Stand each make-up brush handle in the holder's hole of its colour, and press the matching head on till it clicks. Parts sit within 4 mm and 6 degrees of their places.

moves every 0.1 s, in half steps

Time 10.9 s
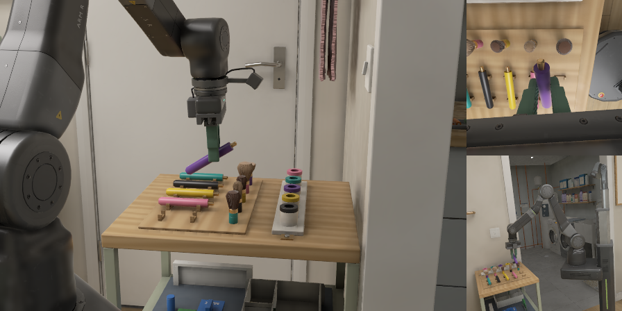C515 R493574521508600504495504400016e449455461

R556476520501496461500
R559482522499496460500
R561488523499496460500
R562494524499496460500
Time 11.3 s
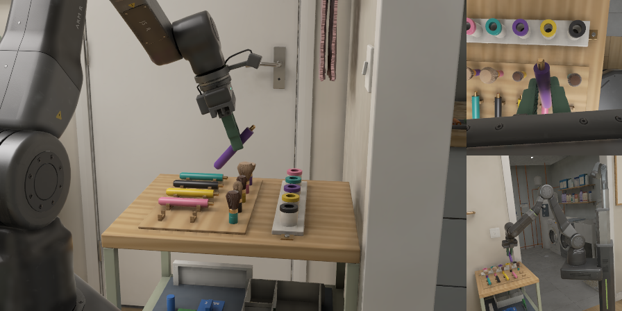C515 R505570526536593504500505400016e449457463

R566494527501494461500
R566494527501494461500
R565494524499496460500
R562498524499496460500
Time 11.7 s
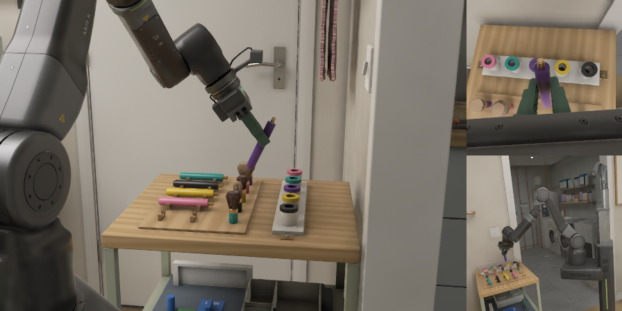C515 R519569533561579505505503400016e452461470

R559506522499494460500
R554514519501494461500
R544522516500496462500
R537526513499496467500
